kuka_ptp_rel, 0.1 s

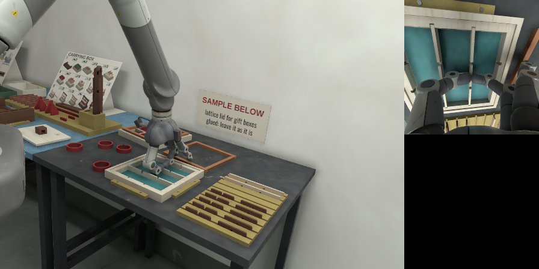R joints -27 35 -3 113 -1 28 -18, 544 223 17, 12 7 -99, 86 49 14, 0, tips 0 -13 157, 30 110 169, 0 9 158, -30 110 169. Torso joints 702. Camera 175 -613 447, 49 81 -31, 87 -48 11

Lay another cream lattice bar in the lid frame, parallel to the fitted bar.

PTP_REL {A1 -0.07, A2 -0.61, A3 -0.07, A4 0.14, A5 -0.20, A6 0.50, A7 -0.06}
SET_thumb({thumb_x 0.0, thumb_y -1.4, thumb_z 1.0})
SET_index({index_x 0.0, index_y -0.6, index_z 0.9})
SET_middle({middle_x 0.0, middle_y 1.6, middle_z -0.5})
SET_ring({ring_x 0.0, ring_y -0.6, ring_z 0.9})
